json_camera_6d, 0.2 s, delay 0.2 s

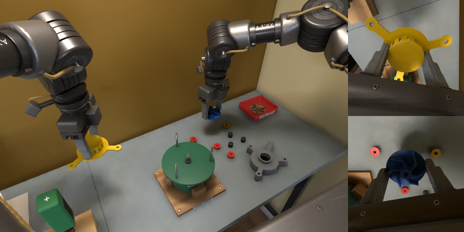R 138 -18 813, 4 76 65, 75 -45 48, 63. L -211 71 568, 4 76 65, 3 -65 76, 55. Camera 1432, -4 -76 -65
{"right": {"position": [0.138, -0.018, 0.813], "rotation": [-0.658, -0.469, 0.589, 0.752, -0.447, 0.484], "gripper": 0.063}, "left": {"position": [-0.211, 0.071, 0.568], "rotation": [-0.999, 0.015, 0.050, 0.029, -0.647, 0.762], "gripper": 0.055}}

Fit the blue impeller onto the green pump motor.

{"right": {"position": [0.123, -0.070, 0.734], "rotation": [-0.607, -0.492, 0.624, 0.794, -0.415, 0.445], "gripper": 0.053}, "left": {"position": [-0.212, 0.072, 0.568], "rotation": [-0.999, 0.015, 0.049, 0.028, -0.648, 0.761], "gripper": 0.045}}
